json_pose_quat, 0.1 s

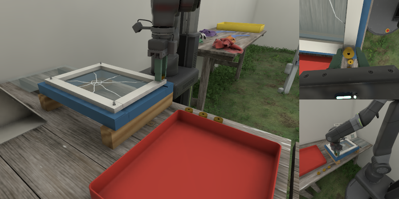R 399 187 119, 0 0 -100, -98 -20 0, 34. Base. Camera 904 496 336, -73 -51 -46, -58 82 1
{"arm": {"position": [0.399, 0.187, 0.119], "rotation": [0.000, 0.774, -0.633, 0.001], "gripper": 0.034}, "base": [0.000, 0.000, 0.000]}

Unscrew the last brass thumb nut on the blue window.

{"arm": {"rotation": [0.001, 0.776, -0.631, 0.001], "gripper": 0.000}}
